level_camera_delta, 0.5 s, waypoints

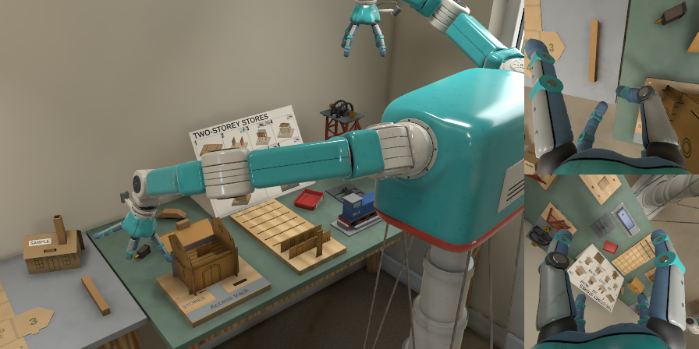R 287 393 1509, 0 100 0, -75 0 -66, 126, tips 0 -73 123, 72 0 123, 0 72 123, -72 0 123. L -349 777 1057, -35 93 5, 9 -2 100, 22, tips 0 18 123, 94 0 110, 0 -17 123, -96 0 109. Base. Camera 931, -1 47 88, 100 2 0

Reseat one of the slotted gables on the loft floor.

R500500500m500500500r500500500 L561436512494585463501t500500500i502500498m500500500r500500500 B500500500
